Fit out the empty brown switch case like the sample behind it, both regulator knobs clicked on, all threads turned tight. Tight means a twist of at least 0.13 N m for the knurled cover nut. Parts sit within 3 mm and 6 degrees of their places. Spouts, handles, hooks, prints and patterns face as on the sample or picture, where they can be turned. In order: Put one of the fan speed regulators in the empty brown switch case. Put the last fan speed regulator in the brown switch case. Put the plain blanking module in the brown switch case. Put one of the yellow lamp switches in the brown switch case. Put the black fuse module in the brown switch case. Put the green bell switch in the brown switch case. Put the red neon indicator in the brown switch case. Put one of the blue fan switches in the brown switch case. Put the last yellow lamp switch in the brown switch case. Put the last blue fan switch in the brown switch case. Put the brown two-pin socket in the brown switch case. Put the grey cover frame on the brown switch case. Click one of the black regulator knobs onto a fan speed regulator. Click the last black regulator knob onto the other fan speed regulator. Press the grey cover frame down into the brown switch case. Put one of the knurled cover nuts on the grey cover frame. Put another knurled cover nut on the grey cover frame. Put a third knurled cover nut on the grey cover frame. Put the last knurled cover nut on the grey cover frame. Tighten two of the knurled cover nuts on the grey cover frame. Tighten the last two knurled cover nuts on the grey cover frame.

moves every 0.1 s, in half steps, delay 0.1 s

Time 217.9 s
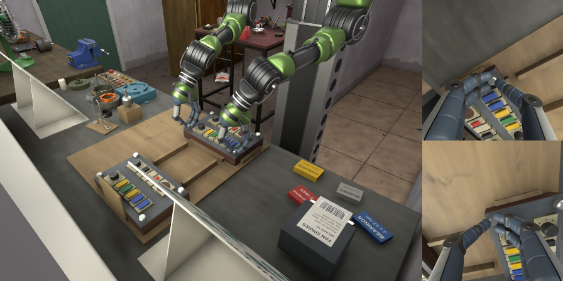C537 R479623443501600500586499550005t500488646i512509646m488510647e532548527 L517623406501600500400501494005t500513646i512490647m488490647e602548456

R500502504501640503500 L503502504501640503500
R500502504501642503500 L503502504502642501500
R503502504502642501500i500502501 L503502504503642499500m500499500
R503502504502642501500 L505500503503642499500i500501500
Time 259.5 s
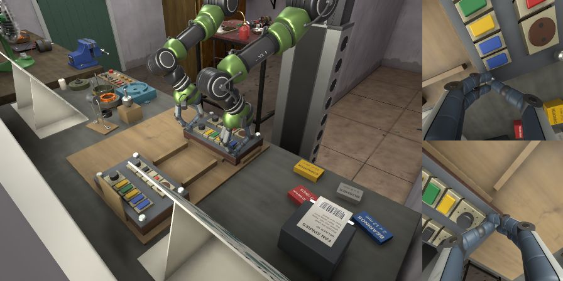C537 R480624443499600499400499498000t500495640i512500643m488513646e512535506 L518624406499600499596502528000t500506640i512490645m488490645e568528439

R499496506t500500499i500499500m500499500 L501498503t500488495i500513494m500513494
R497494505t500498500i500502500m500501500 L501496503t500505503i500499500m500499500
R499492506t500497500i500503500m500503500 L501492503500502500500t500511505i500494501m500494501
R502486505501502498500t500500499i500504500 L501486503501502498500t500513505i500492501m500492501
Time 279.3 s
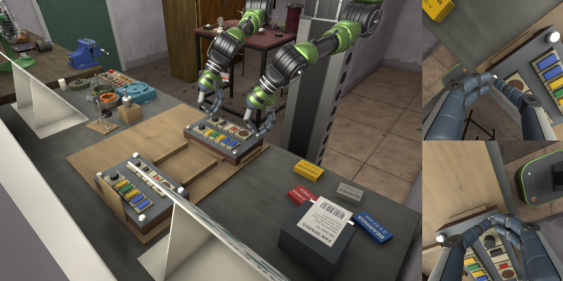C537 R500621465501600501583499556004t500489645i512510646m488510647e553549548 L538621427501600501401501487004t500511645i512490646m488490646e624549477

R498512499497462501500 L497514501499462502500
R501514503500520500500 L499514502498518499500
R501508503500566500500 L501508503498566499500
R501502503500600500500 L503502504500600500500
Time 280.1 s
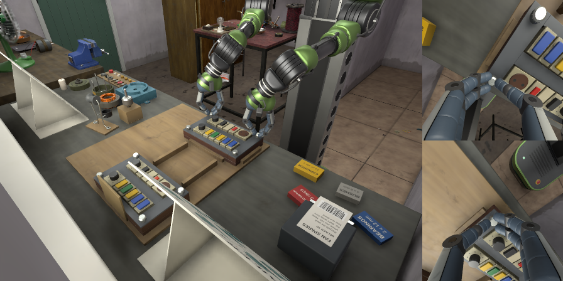C537 R499623465501600499600499506005t500488645i512510646m488511647e552547544 L538623427500600499408501540005t500512646i512490646m488490646e621548474

R502500505502642501500 L504500505503642499500
R502500505502642501500 L505500503503640499500
R502500505503642499500t500501501 L505500503503640499500
R503500506503642499500 L505500503501640498500
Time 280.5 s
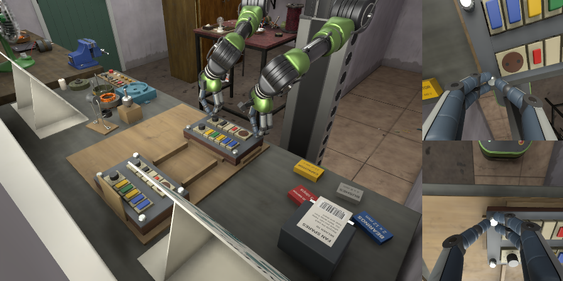C537 R499623465500600498571499430005t500488645i512510646m488511647e547542531 L538623427499600499468501595005t500512646i512490646m488490647e610542464

R504500505503642499500 L505500503501642498500t500498500
R504500505503642499500m500499500 L506500501500642496500
R504500505504642497500t500502499 L506500501500642496500
R503500502502642497500 L507500499500640496500
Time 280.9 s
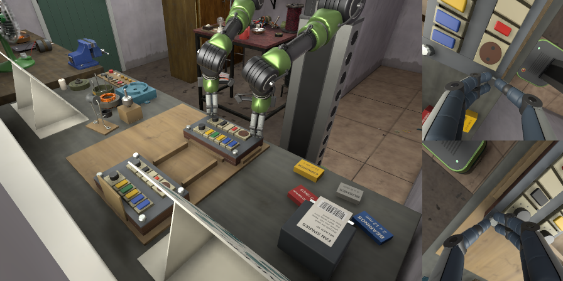C537 R500623465499600498496498400006t500488646i512510647m488511647e538533519 L538623427499600499549501587005t500512646i512490646m488490647e597534458

R503500502501642498500 L507500499499640497500
R503500502501642498500 L505500498499640497500
R503500502501642498500 L505500498499642497500
R503500502499642497500i500501501 L504500497499642497500t500498499
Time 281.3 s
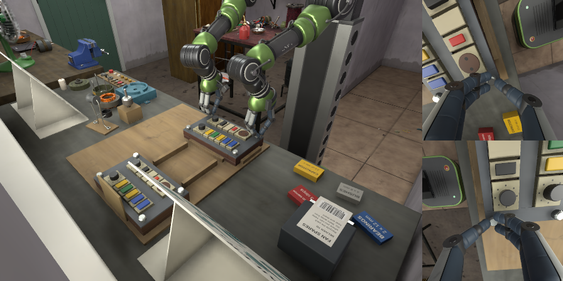C537 R500623465499600499423498436006t500488646i512510647m488510647e531530518 L539623427499600500597501523005t500512646i512490646m488489647e591531461

R503500499499642497500t500503499 L504500497498642499500
R503500499499642497500 L504502497497642498500m500500499
R503500499499642497500 L501502498496642500500i500501501
R502502501498642499500t500503499m500499499 L501500498496642500500m500501500
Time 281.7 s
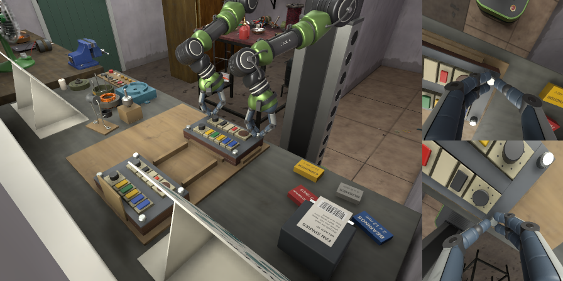C537 R500623464499600500401499514005t500488646i512510647m488510647e533537529 L539623427499600501582501443005t500511645i512489646m488489647e598538469

R500502500498642499500i500501500 L500500500497640501500t500499500m500501500
R500502500498642499500 L500500500497640501500
R500500500498642499500 L500502500497642501500
R499500502498638499500 L500502500497638501500i500501499m500501500
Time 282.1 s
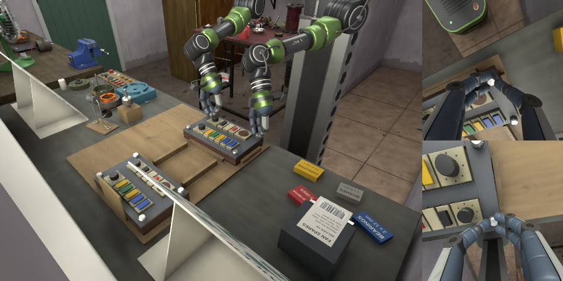C537 R500623464499600501444499583005t500488646i512511647m488510646e542545542 L539623426500600501513501401005t500511646i512490648m488489647e611545477

R499502502497630501500t500503499 L499500502497630501500
R499502502497618501500 L499500502498616503500m500501500
R499500502497582501500 L499500502498580503500
Rm500499500 L500502500498542503500
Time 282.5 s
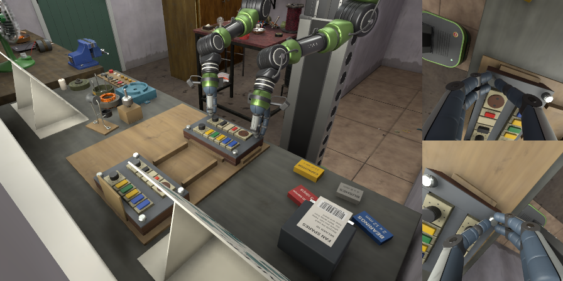C537 R500623464500600501515499599005t500489646i512511647m488510646e550548550 L538623426501600501442501418004t500512646i512490647m488490647e622549480

L502502501
Li500499500
hold
Ri500499500
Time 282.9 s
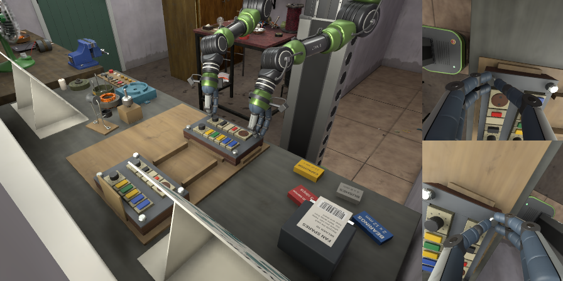C537 R499623464500600500526500597005t500489645i512511647m488510646e552549551 L538623426500600500433500426004t500511646i512489647m488490647e624549481

R503498502 L502496501500500500500
R503488502 L502488501
R503486504500478500500t500502499 L502486501500478500500
R503488502500440500500 L503488502500440500500
R503492502500404500500t500499500m500501500 L503492502500404500500t500501500
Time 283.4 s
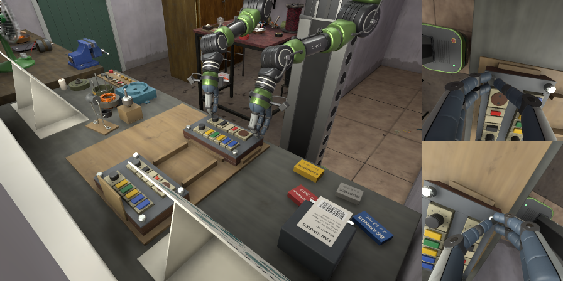C537 R500622464500600500520500598002t500491645i512510647m488510646e552549552 L538622426500600500438500421004t500510645i512489647m488490647e624549481

R503496499500380500500t500498501 L503496499500378500500
R501498498497368501500 L501498498498366499500
R501498498498362499500 L501498498498362499500
R502498501498360499500 L503498499498360499500
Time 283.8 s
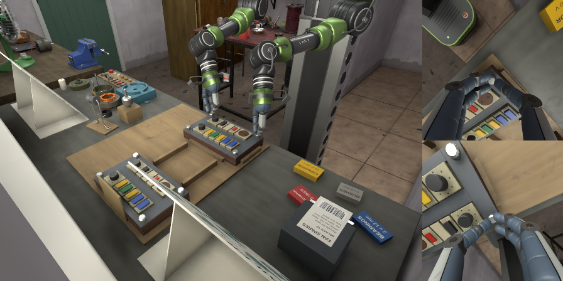C537 R500622465499600501452499588004t500489645i512510647m488510646e546547547 L539622427500600501504501400004t500511645i512489647m488490647e617547479

R503496502500358500500 L503496502498360499500
R504496505500360500500 L505496503498360499500
R504496505501360498500 L504496505501360498500
R503496504501360498500 L505498503501360498500
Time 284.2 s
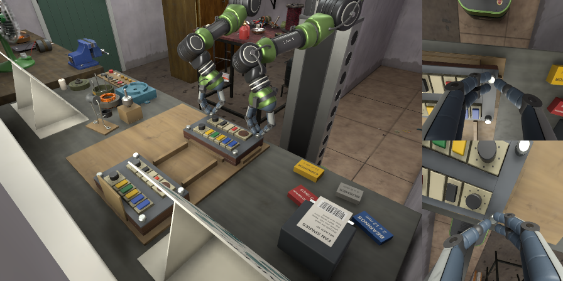C537 R500622465499600499403499523004t500489645i512510647m488511646e537541536 L539622427499600499577500436004t500511645i512489647m488490647e603542473

R503496504503360499500 L503496502503360499500
R503496504503360499500 L503496504503360499500
R503496504502360501500 L503496504503360499500
R503496504502360501500 L504498505501360498500
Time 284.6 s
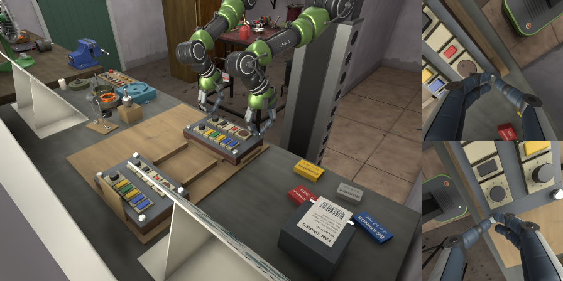C537 R500622465500600499418499443004t500489645i512510647m488511646e532533523 L539622427499600500599501514004t500511645i512489647m488490647e593534465

R503496504502360501500 L504498505500360500500
R503498504502360501500 L503496504500360500500
R501498503502360501500 L503496504502360501500
R498498503502360501500 L501496503502360501500
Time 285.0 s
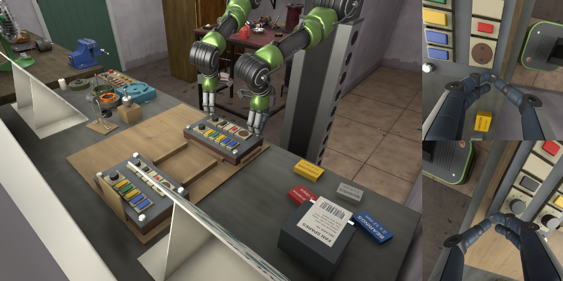C537 R500622465500600499487499401004t500489645i512510647m488511646e536532519 L539621427500600499556501583004t500511645i512489647m488490647e595533459

R498498503502360501500 L500498504502360501500
R499498502501360503500 L498498503502360501500
R499498502501360503500 L499498502502360501500
R499498502501360503500 L499498502502360501500
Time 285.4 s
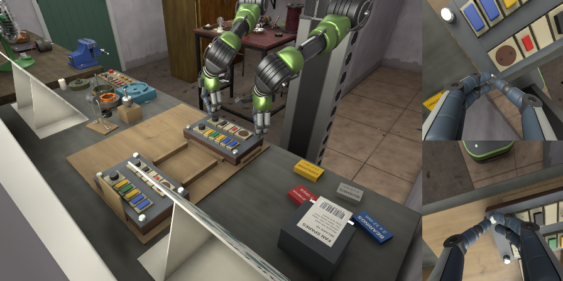C537 R499622465501600499565499424004t500489645i512510647m488511646e544539526 L538621427500600499476501597004t500511645i512489647m488490647e606539462

R499498502501360503500 L501498503501360503500
R502498501499360502500 L499498502499360502500
R502498501499360502500 L499498502499360502500
R500498500499364502500 L500498500499364502500
